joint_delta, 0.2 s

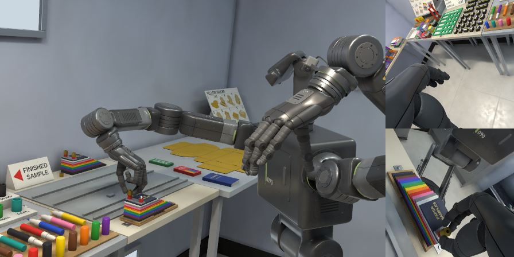R joints 105 21 -94 60 130 -112 -119, 500 -133 94, -1 1 -100, -96 28 1, 13, tips 15 32 124, 23 60 125, 7 60 126, -10 40 66, -22 39 60. L joints 20 112 24 88 110 -89 7, 383 495 353, 0 0 -100, -100 0 0, 96, tips 15 12 123, 21 -106 124, 4 -106 125, -13 -107 122, -28 -104 102. Torso joints 212. Base. Camera 788 1195 556, -32 -93 -19, -95 31 10

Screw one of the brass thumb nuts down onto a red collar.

R539456415481504466347497t500498500i500495500m500494500r500501499l500500500 L501500500502500500501500 B500500500
